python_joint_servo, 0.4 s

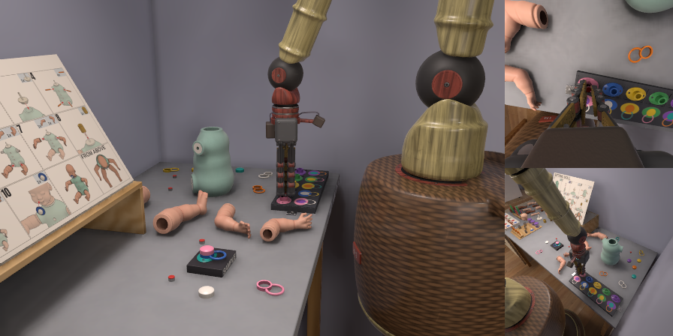R joints 28 -5 45 117 0 23 -26, 343 -168 51, -1 1 -100, -5 -100 -1, 9. Torso joints 245. Base. Camera 460 936 437, -3 -96 -29, -100 4 -1
arm.servo_j([0.496, -0.089, 0.784, 2.047, 0.007, 0.406, -0.452])
arm.gripper.move(0.009)
torso.move(0.245)
base.move(0.000, 0.000, 0.000)

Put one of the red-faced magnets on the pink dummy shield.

arm.servo_j([0.492, -0.079, 0.785, 2.037, 0.007, 0.405, -0.449])
arm.gripper.move(0.007)
